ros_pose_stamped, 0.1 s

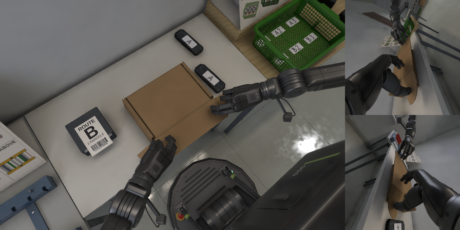R 325 -126 89, 52 27 -81, 5 94 35, 69, tips 14 5 125, 24 89 125, 6 88 125, -10 40 66, -21 39 60. L 331 139 90, 51 -30 -81, -2 94 -35, 68, tips 15 -5 124, 24 -88 125, 6 -89 125, -10 -40 66, -21 -39 60. Base. Camera 212 226 812, 24 -25 -94, -62 -79 5
right_pose: {position: {x: 0.3247, y: -0.1265, z: 0.0894}, orientation: {x: 0.073, y: 0.948, z: 0.164, w: 0.263}}
right_gripper: {position: 0.0688}
right_thumb: {thumb_x: 0.0142, thumb_y: 0.0047, thumb_z: 0.1248}
right_index: {index_x: 0.0241, index_y: 0.0886, index_z: 0.1255}
right_middle: {middle_x: 0.0060, middle_y: 0.0883, middle_z: 0.1252}
right_ring: {ring_x: -0.0098, ring_y: 0.0401, ring_z: 0.0659}
right_little: {little_x: -0.0214, little_y: 0.0386, little_z: 0.0598}
left_pose: {position: {x: 0.3311, y: 0.1394, z: 0.0902}, orientation: {x: -0.056, y: 0.949, z: -0.171, w: 0.257}}
left_gripper: {position: 0.0685}
left_thumb: {thumb_x: 0.0145, thumb_y: -0.0048, thumb_z: 0.1243}
left_index: {index_x: 0.0236, index_y: -0.0880, index_z: 0.1252}
left_middle: {middle_x: 0.0064, middle_y: -0.0886, middle_z: 0.1255}
left_ring: {ring_x: -0.0097, ring_y: -0.0400, ring_z: 0.0662}
left_little: {little_x: -0.0210, little_y: -0.0394, little_z: 0.0595}
base: {forward: 0.0000, left: 0.0000, turn_left: 0.000}

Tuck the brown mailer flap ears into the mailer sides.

right_pose: {position: {x: 0.3248, y: -0.1249, z: 0.0852}, orientation: {x: 0.093, y: 0.932, z: 0.208, w: 0.283}}
right_gripper: {position: 0.0687}
right_thumb: {thumb_x: 0.0154, thumb_y: 0.0054, thumb_z: 0.1249}
right_index: {index_x: 0.0235, index_y: 0.0883, index_z: 0.1255}
right_middle: {middle_x: 0.0059, middle_y: 0.0884, middle_z: 0.1252}
right_ring: {ring_x: -0.0098, ring_y: 0.0400, ring_z: 0.0656}
right_little: {little_x: -0.0212, little_y: 0.0386, little_z: 0.0600}
left_pose: {position: {x: 0.3306, y: 0.1374, z: 0.0868}, orientation: {x: -0.075, y: 0.934, z: -0.215, w: 0.277}}
left_gripper: {position: 0.0678}
left_thumb: {thumb_x: 0.0154, thumb_y: -0.0055, thumb_z: 0.1245}
left_index: {index_x: 0.0237, index_y: -0.0889, index_z: 0.1252}
left_middle: {middle_x: 0.0064, middle_y: -0.0888, middle_z: 0.1255}
left_ring: {ring_x: -0.0095, ring_y: -0.0401, ring_z: 0.0659}
left_little: {little_x: -0.0208, little_y: -0.0394, little_z: 0.0597}
base: {forward: -0.0001, left: 0.0001, turn_left: 0.000}
